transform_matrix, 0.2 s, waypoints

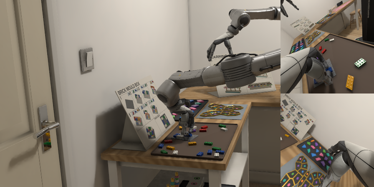R 526 -421 297, 0 0 -100, 100 0 0, 104, tips 9 -10 133, 25 112 135, 7 113 135, -11 113 131. L 659 93 30, -6 4 -100, 36 93 2, 1, tips 18 -38 122, 19 -64 123, 7 -47 72, -11 -45 64. Camera 469 1637 528, 24 -95 -19, -97 -23 -6
right matrix: -0.001 1.000 -0.002 0.526 1.000 0.001 0.000 -0.421 0.000 -0.002 -1.000 0.297; gripper: 0.104; thumb: 0.009 -0.010 0.133; index: 0.025 0.112 0.135; middle: 0.007 0.113 0.135; ring: -0.011 0.113 0.131
left matrix: -0.930 0.363 -0.062 0.659 0.361 0.932 0.043 0.093 0.074 0.018 -0.997 0.030; gripper: 0.001; thumb: 0.018 -0.038 0.122; index: 0.019 -0.064 0.123; middle: 0.007 -0.047 0.072; ring: -0.011 -0.045 0.064

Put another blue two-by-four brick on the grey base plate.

right matrix: 0.000 1.000 -0.003 0.526 1.000 0.000 0.000 -0.422 0.000 -0.003 -1.000 0.296
left matrix: -0.930 0.365 -0.038 0.661 0.361 0.929 0.083 0.091 0.066 0.064 -0.996 0.024; gripper: 0.000; thumb: 0.018 -0.041 0.121; index: 0.019 -0.061 0.122; ring: -0.011 -0.044 0.064
